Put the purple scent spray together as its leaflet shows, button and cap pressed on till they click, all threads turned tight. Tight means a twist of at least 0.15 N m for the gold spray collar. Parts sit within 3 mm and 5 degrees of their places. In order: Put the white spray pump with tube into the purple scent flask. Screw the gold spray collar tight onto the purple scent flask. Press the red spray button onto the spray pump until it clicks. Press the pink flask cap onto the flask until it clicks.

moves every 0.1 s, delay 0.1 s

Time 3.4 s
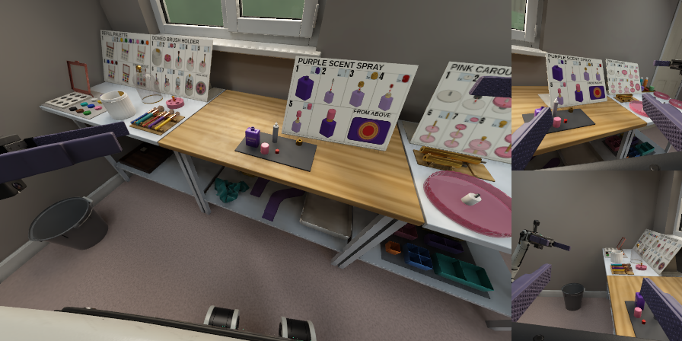C547 R571521301408507539540512591128e616580239 L447536308585507552551464422128e390597235

hold
B500500503
B500500512
B500500525
L499500500 B500500537
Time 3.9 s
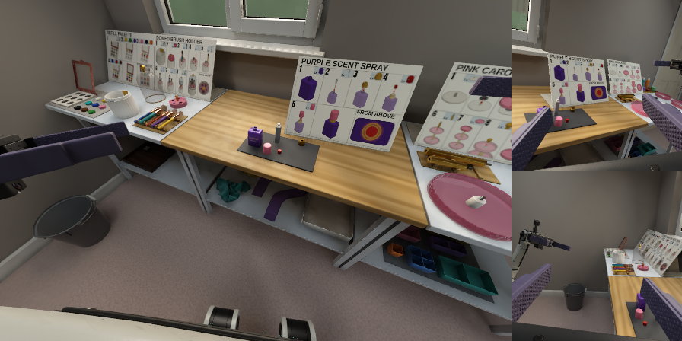C547 R571521301408507539540512591128e617580238 L447536308585507552551464422128e390597236

R499500501 B500500547
B500500557
B500500565
B500500570
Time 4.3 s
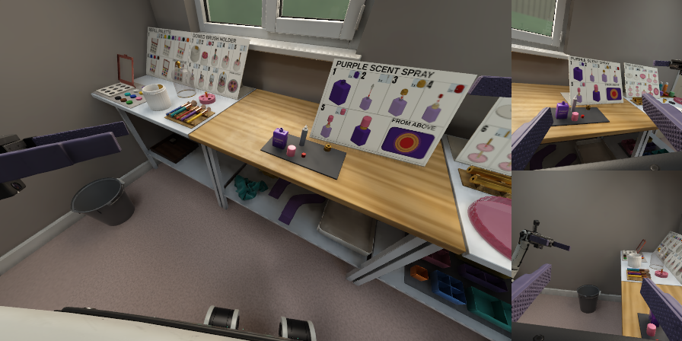C547 R571521302408507539539512591128e616580239 L447536308585507552551464422128e390597235

R499500500 L499500499 B500500574
B500500576
B500500576
B500500574
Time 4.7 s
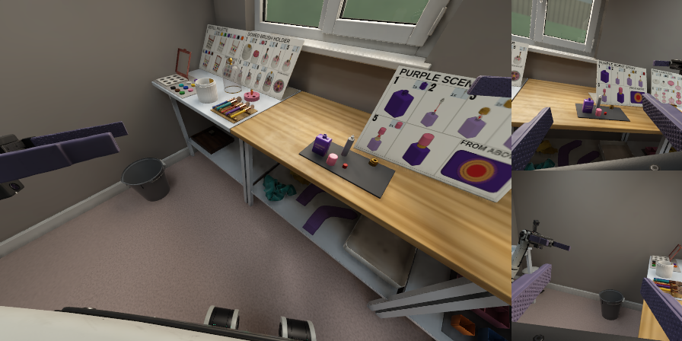C547 R571521302408507539539512591128e616580239 L446536308585507552551464422128e390597235

B500500570
R501500500500500500500 B500500563
L501500500 B500500555
B500500546
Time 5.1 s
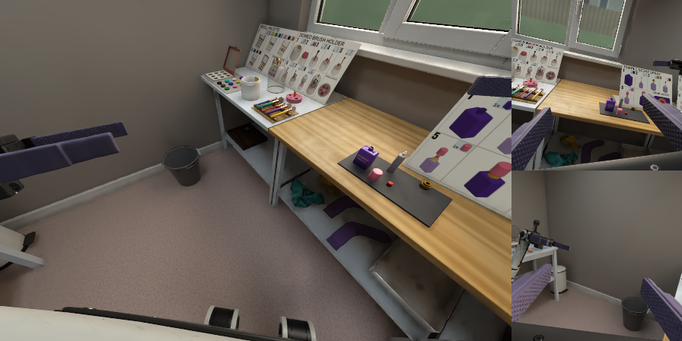C547 R571521302408507539539512591128e616580239 L446536308585507552551464422128e390597235

L501500501 B500500536
B500500524
R501500499 B500500511
L501500500 B505500502
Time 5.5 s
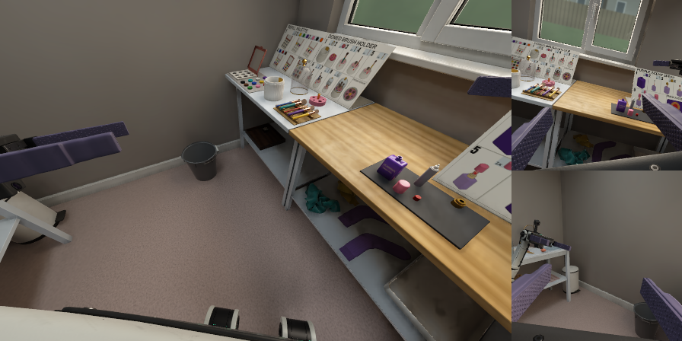C547 R571521302408507539539512591128e617580239 L447537308585507552551464422128e390597235

B516500499
B530500500
B542500501
B552500501
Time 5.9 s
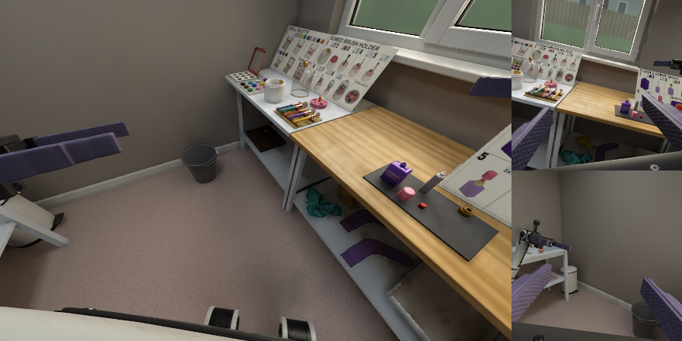C546 R571520301408507539540512591128e616580239 L447536308585507552551464422128e390597235

B559500501
B561500501
B559500501
B555500500
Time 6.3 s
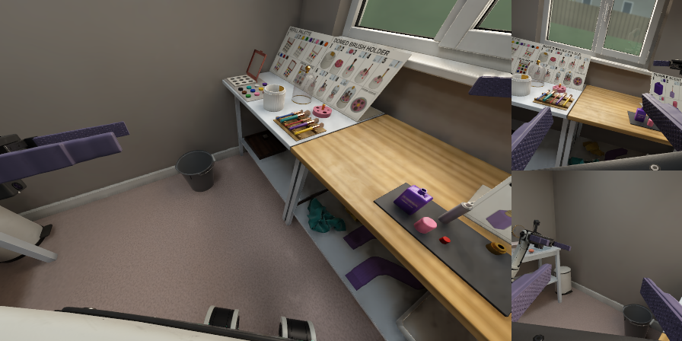C547 R571521301408507539539512591128e616580236 L447537308585507552551464422128e389597231

B547500500
B536500500
B522500500
B509500500
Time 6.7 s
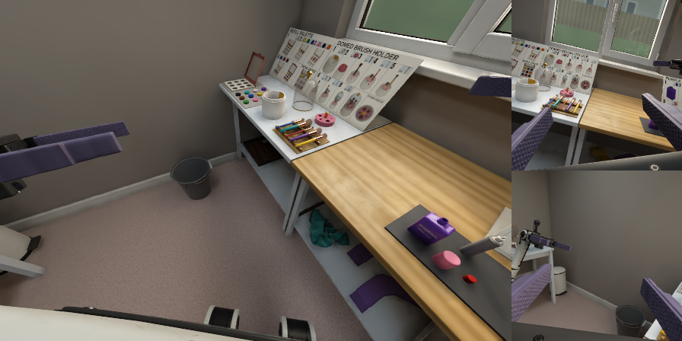C547 R571521301408507539539512591128e616579239 L447537308585507552551464422128e390597235

B501500495
B498500485
B499500474
R501500500 B500500464
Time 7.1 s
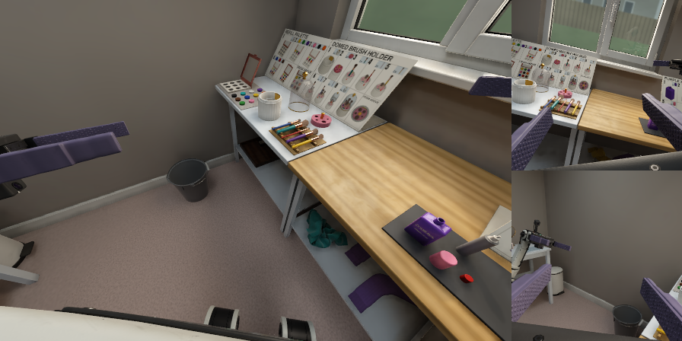C546 R571520301408507539539512591128e616580239 L447536308585507552551464422128e390597235

L501500501 B501500454
R501500499 B501500446
B501500439
B500500432
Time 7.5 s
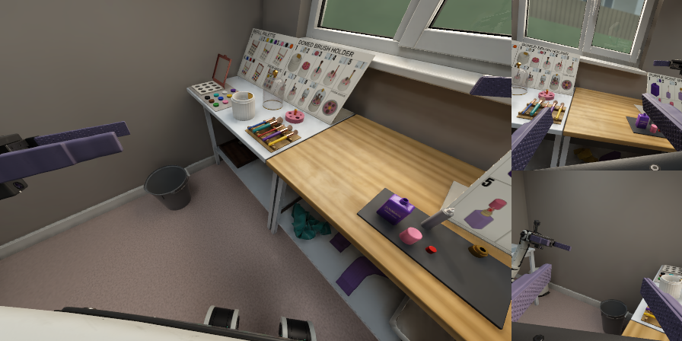C547 R572520301408507539539512591128e616580239 L447537308585507552551464422128e390597235

R500500500500501500500 B500500427
B500500424
R500500500 L500500500 B500500422
B500500421
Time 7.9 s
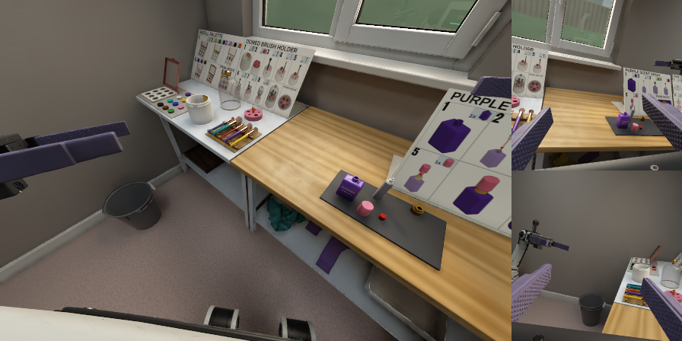C547 R572521301408507540540512591128e616580242 L447537308585507552551464422128e389597232

B500500422
R500500500 L500500500 B500500424
B500500428
B500500434
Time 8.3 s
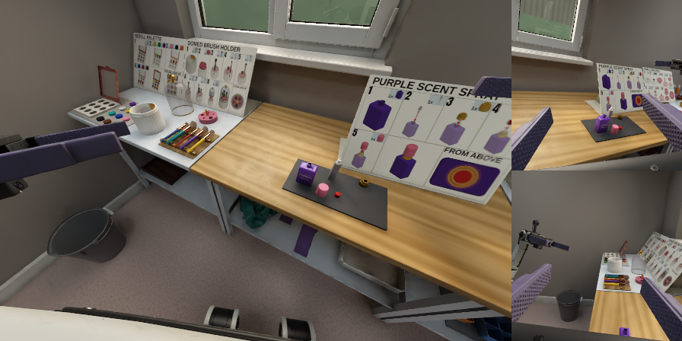C547 R572521301409507540540512591128e616580239 L447537308585507552551464422128e390597235

B500500441
B500500449
B500500458
R499500500500499500500 B500500467
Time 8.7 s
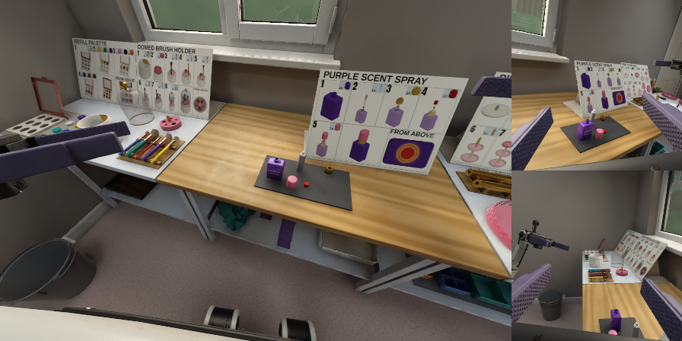C547 R572521301409507540540512591128e616580239 L447536308585507552551464422128e390597235

L499500500 B500500477
R499500501 B500500488
L499500499
hold
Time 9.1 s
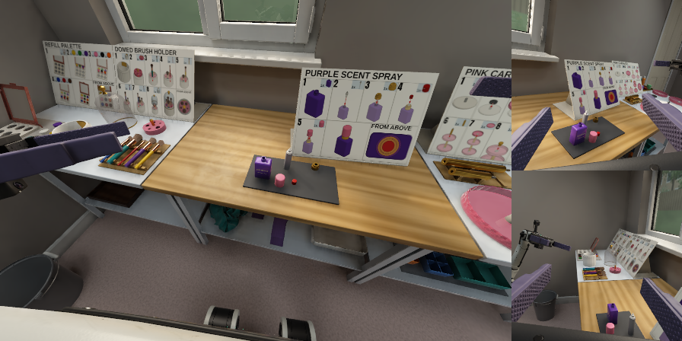C547 R572521301408507539540512591128e616580239 L447536308585507552551464422128e390597235

hold
hold
R494507508498502497460 L506507506501503502460
R487514516496505495460 L513516514503507504460
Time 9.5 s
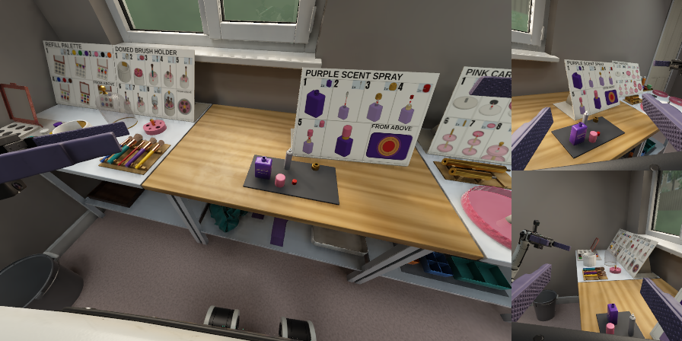C546 R571522303409509540541513590128e617580239 L448538309586508551550465421128e390597236

R480521525493508492460 L518525521504511505460
R476527530492510490500 L522530525504514507500
R474529533492511489460 L525533528505515508460
R475530533491512489460 L525534529505514508460
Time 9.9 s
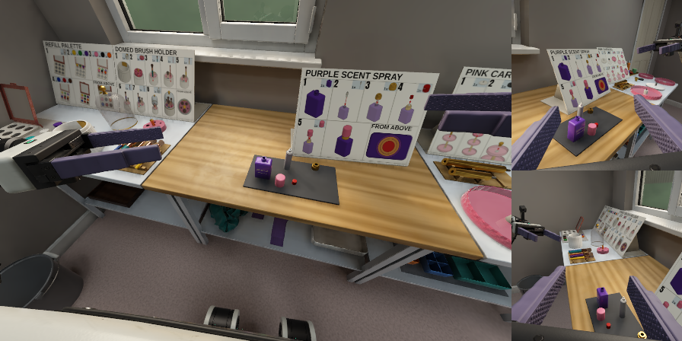C547 R561532315417526550554516582070e619577239 L457550319594513533535475410087e389595245

R475529533491512489462e505486511 L524535528505514508463
R475529532492511489500e502485519 L524535528505514508500e508495538
R475529532492511489500e498486526 L524534528506514508500e513495541
R476529532491512489500e492487533 L524534528506515508500e516493542
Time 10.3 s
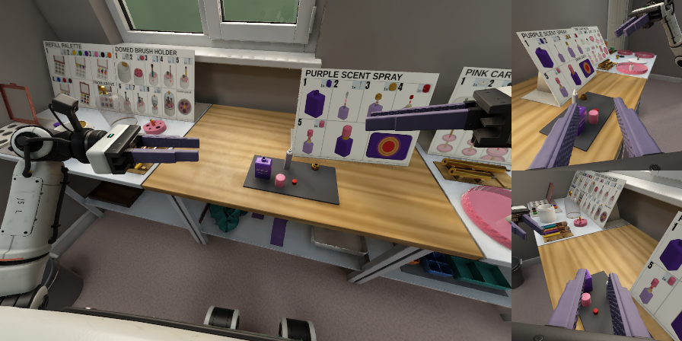C547 R550545329432546557570516570032e620570246 L468565331597522513516486402050e393593262

R475528532491512489500 L523534529505514508500e519490543
R475529532491511489500 L523535529505514508500
R475529531492511489500 L523535528506514508500
R476528531492512489500 L523534528506514508500
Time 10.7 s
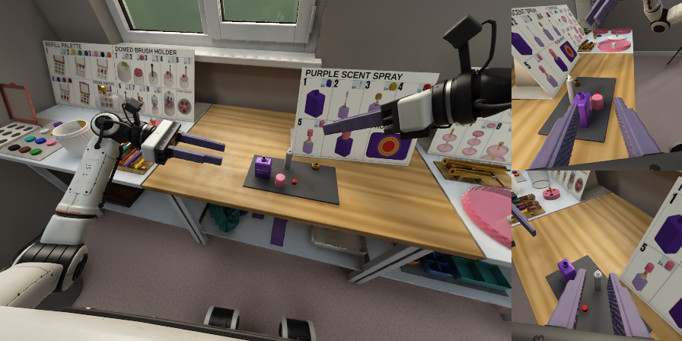C547 R539558343451564559582512556032e612566264 L479580343595532493495495400050e402588280

R476528531491512489500 L525533526505513508500
R476528530491511489500 L526531522504512507500
R477530528492511489500 L523523513503507505500
R479531525493510490500 L519514504502502503500
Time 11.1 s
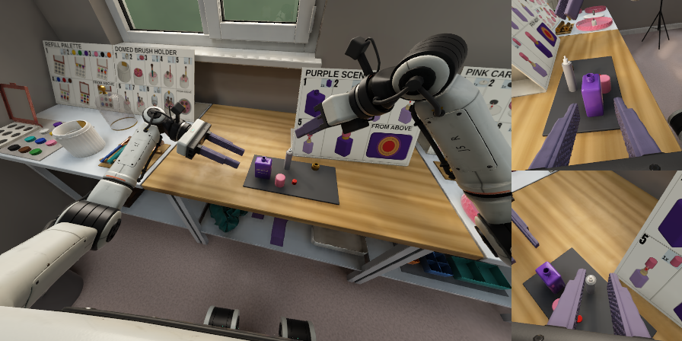C547 R529571356472578556592504540032e596561280 L489593352589541479477499403050e415580294

R486527515496506494500 L511507500
R494522507498503498500
R499514502
hold
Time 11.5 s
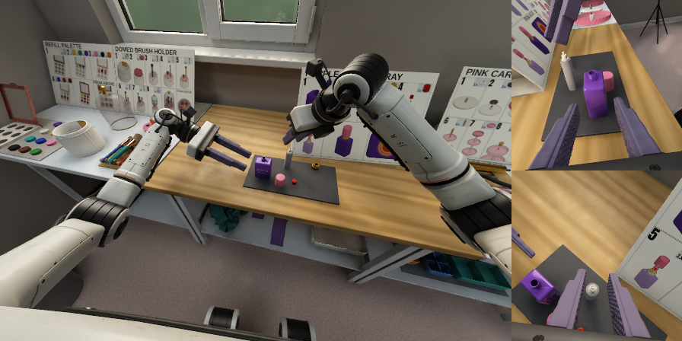C547 R525580360480582554594500535032e590562284 L492594352588542479477500403050e416581294

hold
hold
R500505500 L510504498
R500509499 L519509496500501500500
R500511499 L526512494
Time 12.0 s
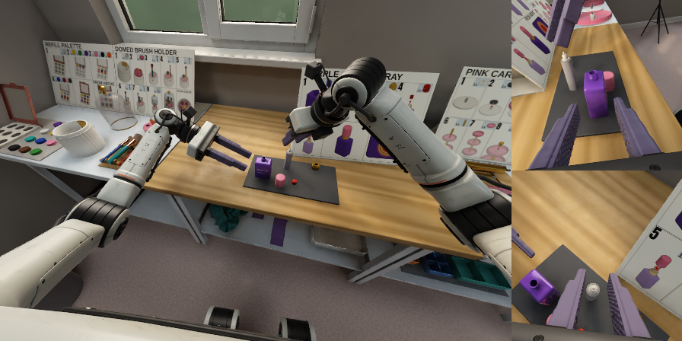C547 R525581360480582554594500535032e590563283 L494595352588542480478500403050e417581294

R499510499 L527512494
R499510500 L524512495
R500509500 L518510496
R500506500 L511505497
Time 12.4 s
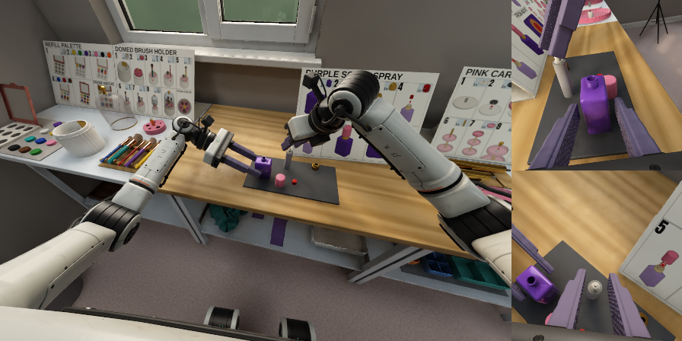C547 R525585360480582554594500535032e591565282 L504600349588542479477500403050e422584293

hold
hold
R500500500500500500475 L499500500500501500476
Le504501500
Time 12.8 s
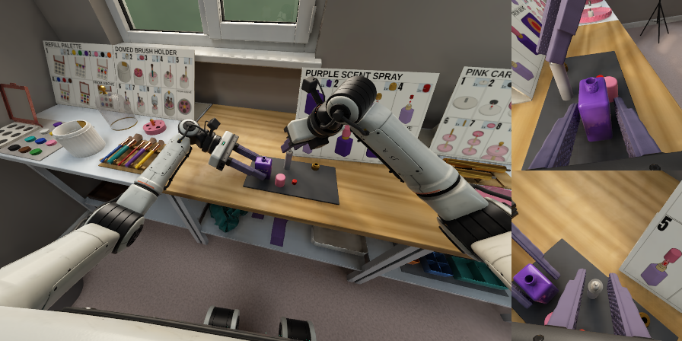C547 R525587360480582554594500535032e591566282 L507602349588542479477500403050e423585293

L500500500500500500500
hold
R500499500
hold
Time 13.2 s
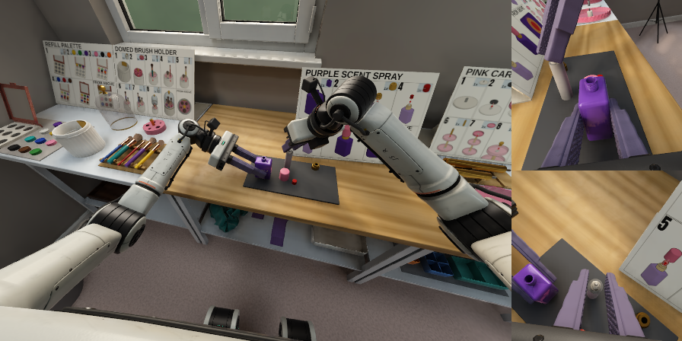C547 R525587360480582554594500535009e591566282 L507602349588542478476500403034e424585293

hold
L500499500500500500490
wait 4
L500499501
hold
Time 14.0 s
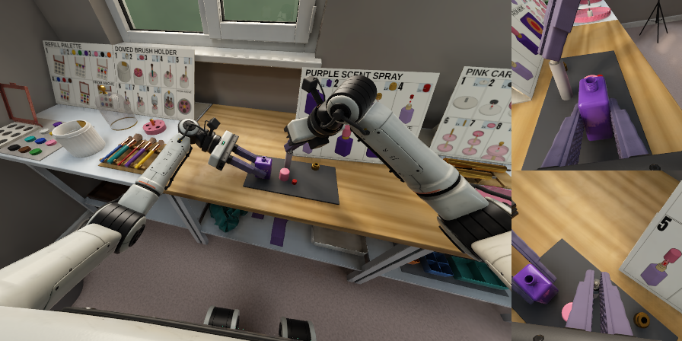C547 R525587360480582554594500535009e591566282 L507601349588542478476500403034e424585293

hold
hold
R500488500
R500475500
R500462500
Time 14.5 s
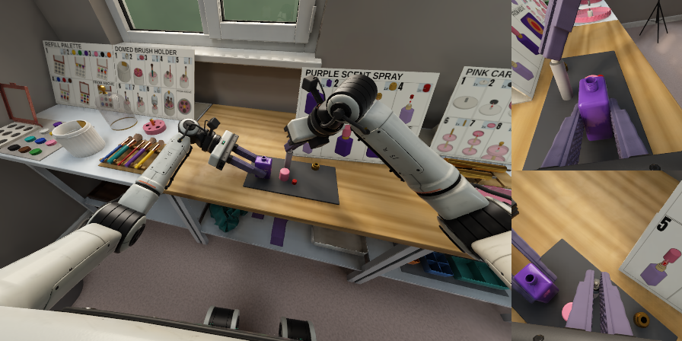C547 R525583360480582554594500534009e590563283 L507601349588542478476500403034e424585293

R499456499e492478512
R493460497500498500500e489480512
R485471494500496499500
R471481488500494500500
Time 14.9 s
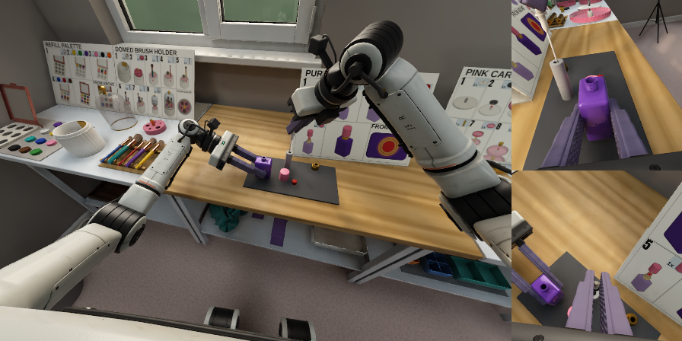C547 R524568360479582554593500536009e588556287 L507602349588542478476500403034e424585293

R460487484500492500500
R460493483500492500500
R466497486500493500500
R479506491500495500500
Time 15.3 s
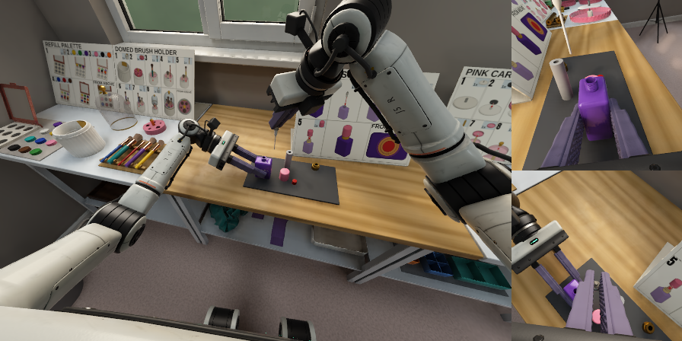C547 R509562354474582551589500545009e580552291 L507601349588542478476500403034e424585293

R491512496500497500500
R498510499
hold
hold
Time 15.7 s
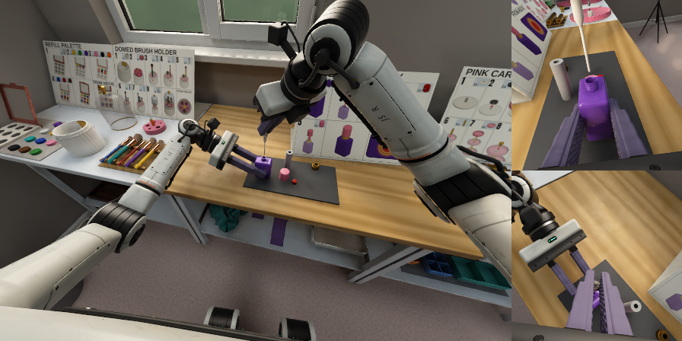C547 R503565351472582550587500550009e577554292 L507601349588542478476500403034e424585293

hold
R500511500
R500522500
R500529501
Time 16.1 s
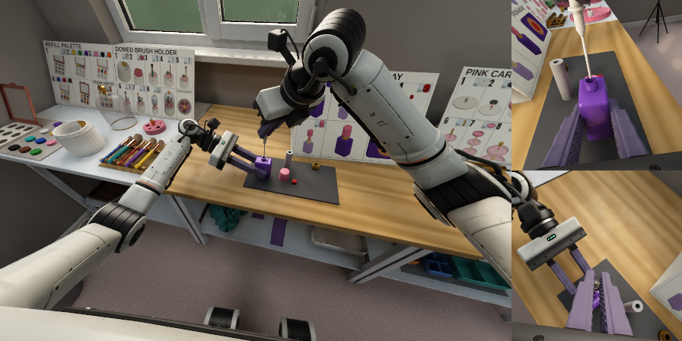C547 R503570351472582550587500550009e578556291 L507601349588542478476500403034e424585293

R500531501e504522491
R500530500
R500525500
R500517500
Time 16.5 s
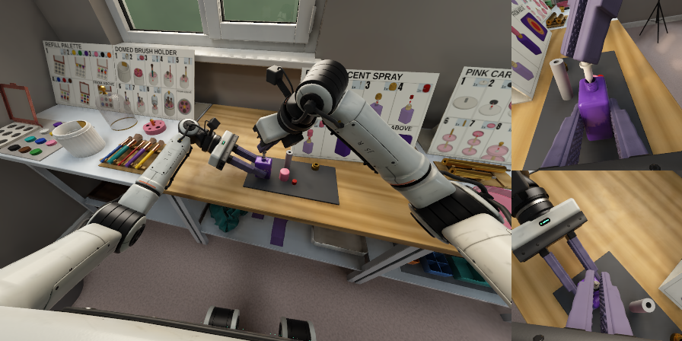C547 R503581351472582550587500550009e579563288 L507602349588542478476500403034e424585293

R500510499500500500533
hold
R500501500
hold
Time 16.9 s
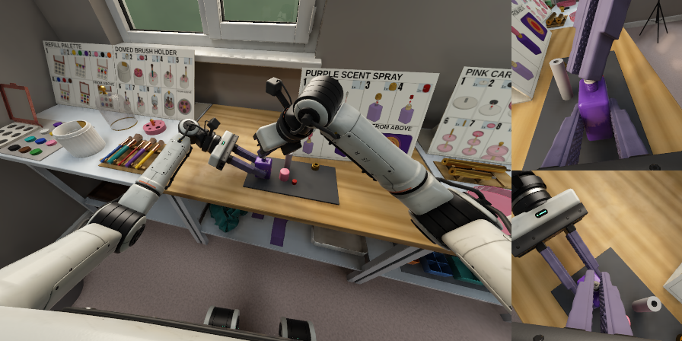C547 R503585351471582550587500550012e580566286 L507602349588542478476500403034e424585293

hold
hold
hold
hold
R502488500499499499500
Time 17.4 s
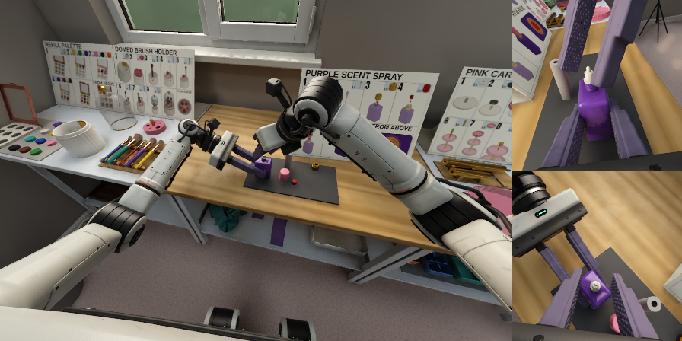C547 R503585351472582550587500550042e580566286 L507602349588542478476500403034e424585293

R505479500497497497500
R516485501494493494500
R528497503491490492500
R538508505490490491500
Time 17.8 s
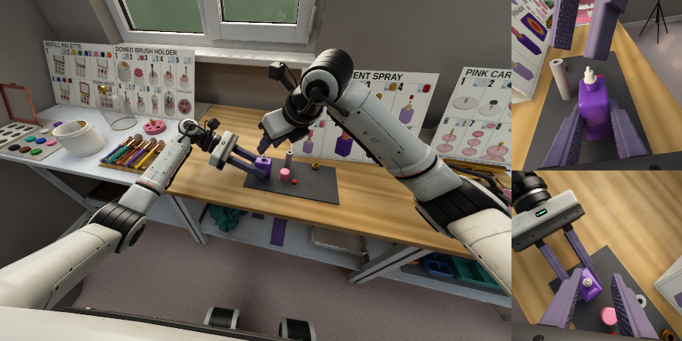C547 R510580352474588540582498558042e582558289 L507602349588542478476500403034e424585293

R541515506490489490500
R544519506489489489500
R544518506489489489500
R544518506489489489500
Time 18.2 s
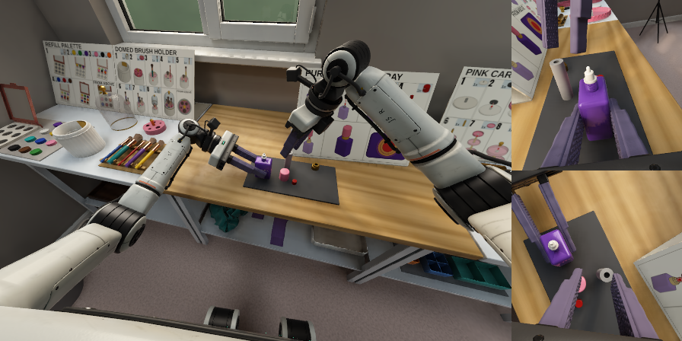C547 R529587354483596521570496571042e586553289 L507602349588542478476500403034e424585293

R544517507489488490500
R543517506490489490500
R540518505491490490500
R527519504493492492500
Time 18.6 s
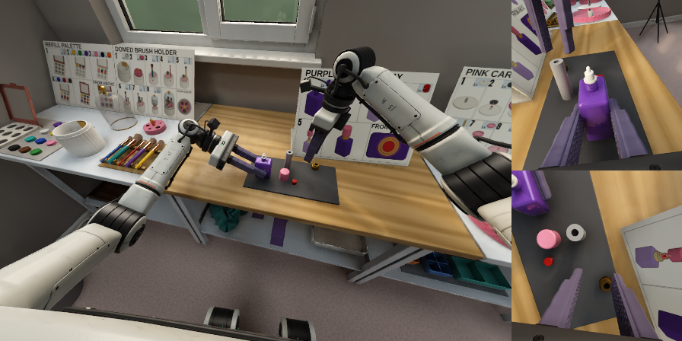C547 R545594357494600506559499581042e585549290 L507602349588542478476500403034e424585293

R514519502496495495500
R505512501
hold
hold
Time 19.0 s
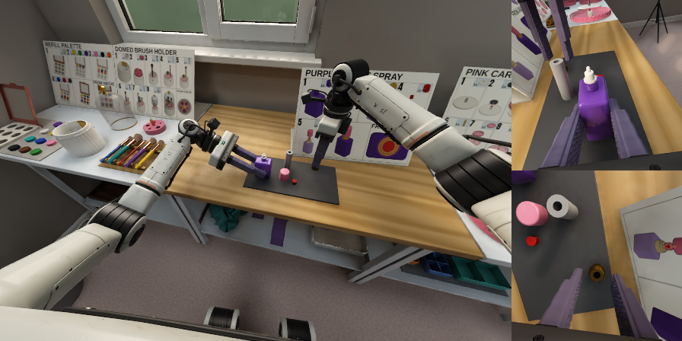C547 R551600358499600500553500585042e583548291 L507602349588542478476500403034e424585293

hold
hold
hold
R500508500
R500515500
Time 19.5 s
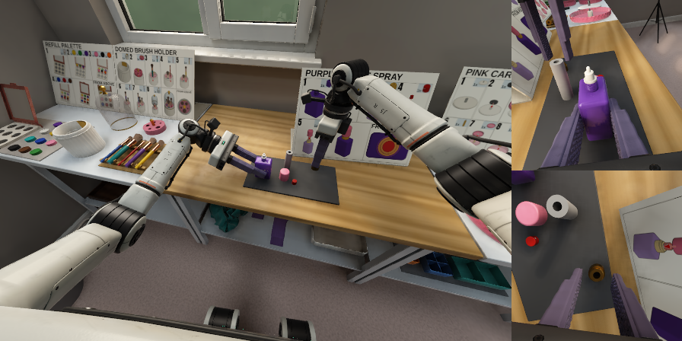C547 R551601358500600500554500584042e583549291 L507602349588542478476500403034e424585293

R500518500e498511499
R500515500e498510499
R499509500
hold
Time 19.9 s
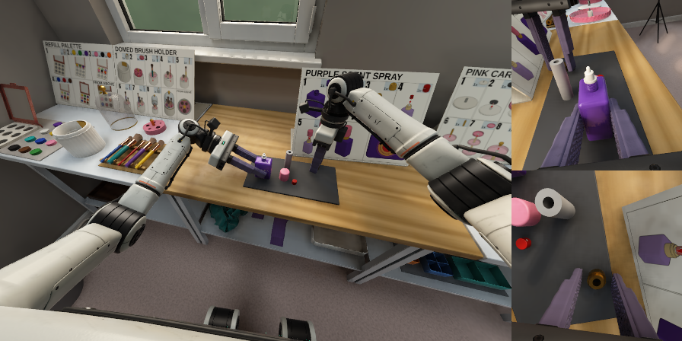C547 R551608358500600500554500584042e582552290 L507602349588542478476500403034e424585293

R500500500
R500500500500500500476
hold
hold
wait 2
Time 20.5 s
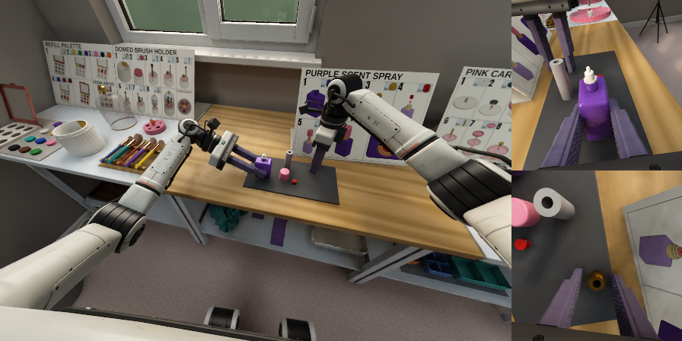C547 R551608358500600500554500584041e582552290 L507601349588542478476500403034e424585293

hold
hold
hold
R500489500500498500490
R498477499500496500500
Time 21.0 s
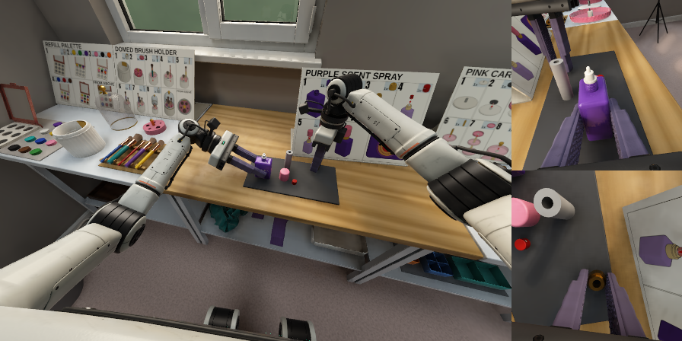C547 R551607358500600500553500585025e582552290 L507601349588542478476500403034e424585293

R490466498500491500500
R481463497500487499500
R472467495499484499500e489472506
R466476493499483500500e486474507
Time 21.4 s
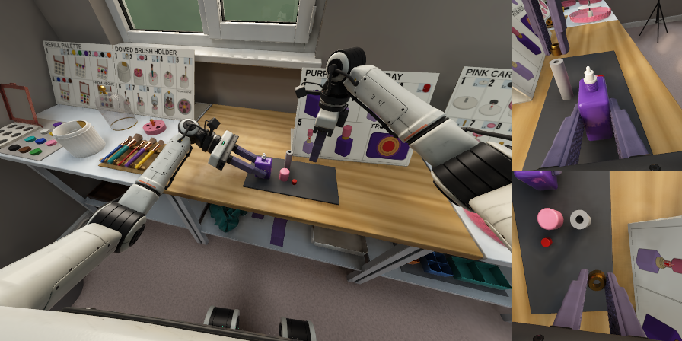C547 R545593357500600501540499592025e581546292 L507601349588542478476500403034e424585293

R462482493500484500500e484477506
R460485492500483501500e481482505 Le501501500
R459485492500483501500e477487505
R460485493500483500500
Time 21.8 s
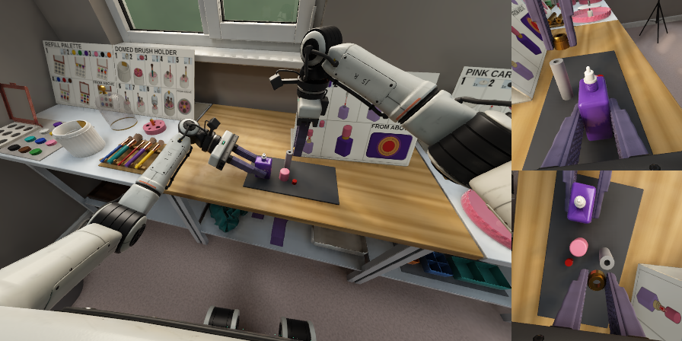C547 R528585354500600500515500599025e574536295 L507601349588542478476500403034e425585293

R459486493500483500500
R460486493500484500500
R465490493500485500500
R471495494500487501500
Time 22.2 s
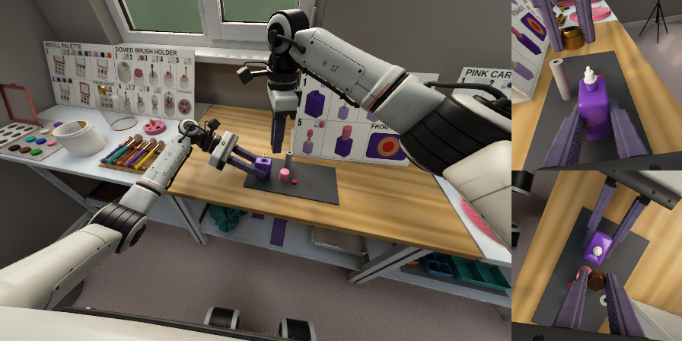C547 R511579351500600500490500599025e561531297 L507602349588542478476500403034e425585293

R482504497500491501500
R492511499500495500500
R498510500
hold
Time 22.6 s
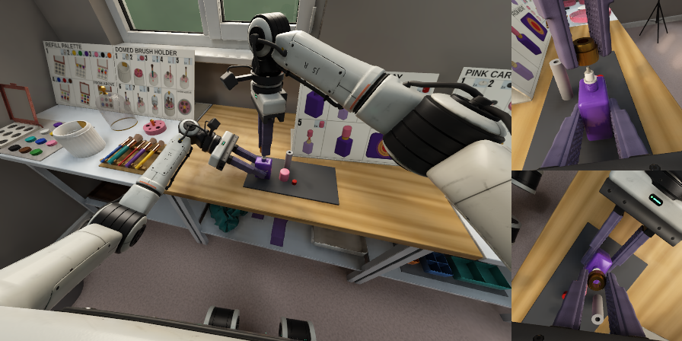C547 R504582349500600500478500598025e555531297 L507602349588542478476500403034e425585293

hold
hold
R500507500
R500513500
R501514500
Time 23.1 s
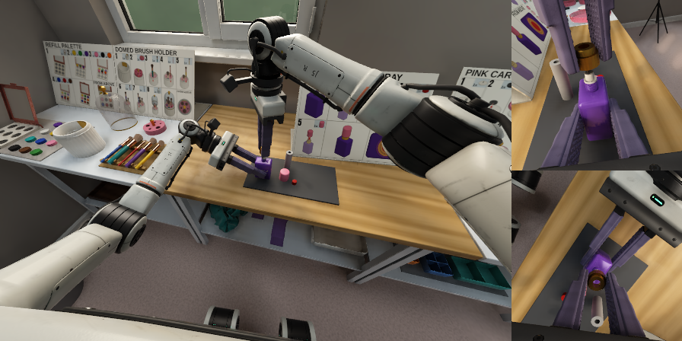C547 R504583349500600500478500598025e555532297 L507602349588542478476500403034e425585293

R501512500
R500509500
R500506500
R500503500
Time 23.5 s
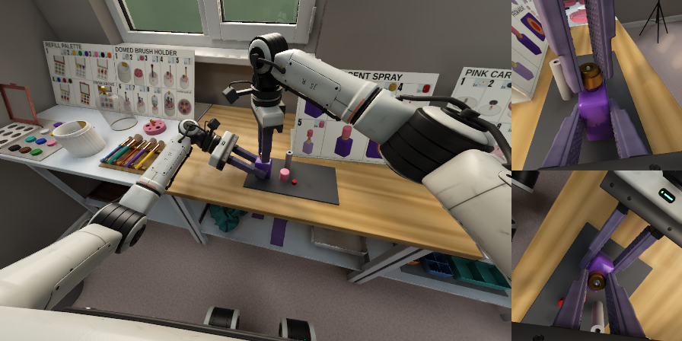C547 R504588349500600500478500598025e556535297 L507602349588542478476500403034e425585293

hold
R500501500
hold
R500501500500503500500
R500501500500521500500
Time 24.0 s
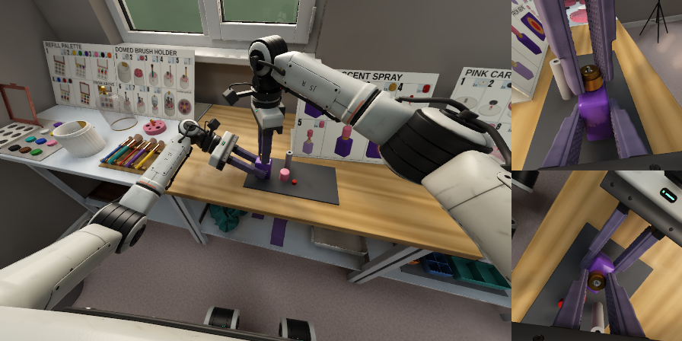C547 R504589349500600500480500598025e556535297 L507602349588542478476500403034e425585293

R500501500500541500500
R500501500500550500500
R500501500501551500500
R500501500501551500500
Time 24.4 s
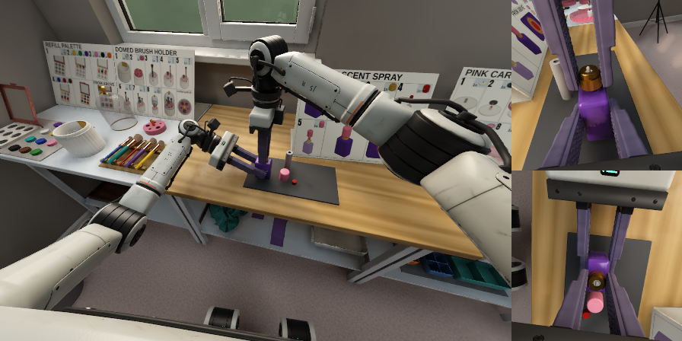C547 R504589349500600500537500593025e556536297 L507602349588543478476500403034e425585293

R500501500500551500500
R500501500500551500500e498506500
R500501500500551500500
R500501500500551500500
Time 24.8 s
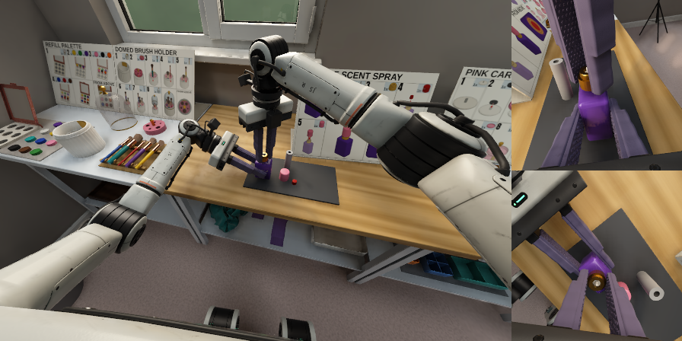C547 R504589349500600500595500532025e556537297 L507602349588542478476500403034e425585293

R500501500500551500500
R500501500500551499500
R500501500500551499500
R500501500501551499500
